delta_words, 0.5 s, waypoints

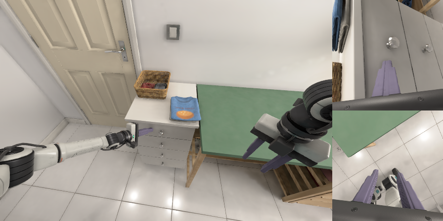R 292 398 162, 0 100 0, 67 0 -74, 46. L -98 634 459, 61 50 61, -8 81 -59, 0. Base. Head 0 45. Camera 1340, 0 71 71, 100 0 0

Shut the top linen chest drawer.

R right 0 L right 0 tipaway 0 B500500500 E500500
